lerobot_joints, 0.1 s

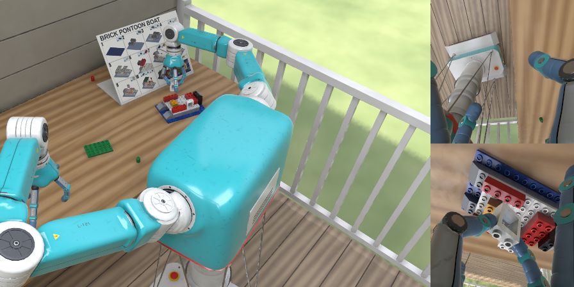R joints 61 69 -54 65 -82 96 -34, 493 -479 117, -16 19 -97, -75 -66 -1, 25, tips 0 -17 122, 81 0 120, 0 21 122, -76 0 122. L joints 114 95 -89 128 -62 91 83, 331 331 301, 0 0 -100, 87 49 0, 73, tips 0 43 123, 94 0 111, 0 -43 123, -93 0 111. Torso joints 391. Base. Camera -287 727 1134, 30 -66 -68, -86 -50 10
{"right_j1.pos": 60.8, "right_j2.pos": 69.4, "right_j3.pos": -54.3, "right_j4.pos": 64.8, "right_j5.pos": -81.7, "right_j6.pos": 96.3, "right_j7.pos": -33.7, "right_grip.pos": 20, "right_thumb_x.pos": 0.0, "right_thumb_y.pos": -16.9, "right_thumb_z.pos": 122.0, "right_index_x.pos": 80.7, "right_index_y.pos": 0.0, "right_index_z.pos": 120.2, "right_middle_x.pos": 0.0, "right_middle_y.pos": 21.4, "right_middle_z.pos": 122.2, "right_ring_x.pos": -75.6, "right_ring_y.pos": 0.0, "right_ring_z.pos": 121.5, "left_j1.pos": 114.0, "left_j2.pos": 95.3, "left_j3.pos": -88.7, "left_j4.pos": 127.6, "left_j5.pos": -62.3, "left_j6.pos": 90.7, "left_j7.pos": 83.4, "left_grip.pos": 58, "left_thumb_x.pos": 0.0, "left_thumb_y.pos": 43.4, "left_thumb_z.pos": 123.2, "left_index_x.pos": 93.8, "left_index_y.pos": 0.0, "left_index_z.pos": 110.7, "left_middle_x.pos": 0.0, "left_middle_y.pos": -43.0, "left_middle_z.pos": 123.3, "left_ring_x.pos": -93.1, "left_ring_y.pos": 0.0, "left_ring_z.pos": 111.3, "t1.pos": 391.5, "forward.pos": 0.0, "left.pos": 0.0, "turn_left.pos": 0.0}

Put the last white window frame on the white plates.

{"right_j1.pos": 60.3, "right_j2.pos": 69.8, "right_j3.pos": -55.6, "right_j4.pos": 62.7, "right_j5.pos": -83.7, "right_j6.pos": 98.1, "right_j7.pos": -49.5, "right_grip.pos": 8, "right_thumb_x.pos": 0.0, "right_thumb_y.pos": 8.7, "right_thumb_z.pos": 105.2, "right_index_x.pos": 85.3, "right_index_y.pos": 0.0, "right_index_z.pos": 116.7, "right_middle_x.pos": 0.0, "right_middle_y.pos": -15.1, "right_middle_z.pos": 96.2, "right_ring_x.pos": -75.5, "right_ring_y.pos": 0.0, "right_ring_z.pos": 121.6, "left_j1.pos": 114.0, "left_j2.pos": 95.3, "left_j3.pos": -88.7, "left_j4.pos": 127.6, "left_j5.pos": -62.3, "left_j6.pos": 90.7, "left_j7.pos": 83.3, "left_grip.pos": 58, "left_thumb_x.pos": 0.0, "left_thumb_y.pos": 42.8, "left_thumb_z.pos": 122.8, "left_index_x.pos": 96.8, "left_index_y.pos": 0.0, "left_index_z.pos": 107.8, "left_middle_x.pos": 0.0, "left_middle_y.pos": -42.6, "left_middle_z.pos": 122.6, "left_ring_x.pos": -96.4, "left_ring_y.pos": 0.0, "left_ring_z.pos": 108.1, "t1.pos": 391.4, "forward.pos": -0.2, "left.pos": 0.0, "turn_left.pos": 0.0}
